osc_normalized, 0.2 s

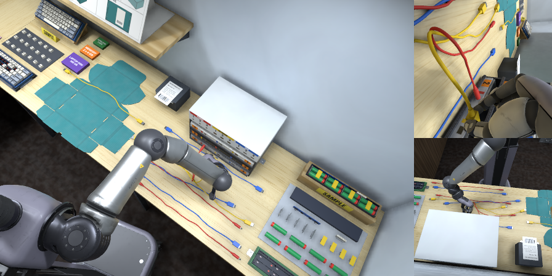R 507 -349 71, 53 -17 -83, 31 95 0, 4, tips 13 27 104, 14 50 106, 6 38 53, -9 36 47. Base. Camera 81 -431 1130, 44 12 -89, 36 -93 5

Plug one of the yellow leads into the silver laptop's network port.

[0.001, 0.015, -0.010, 0.002, -0.001, 0.027, 1.00, 0.000, 0.000, 0.000, 0.000, 0.000, 0.000, 0.000, 0.000, 0.000, 0.000, 0.000, 0.000, 0.000, 0.000, 0.000]
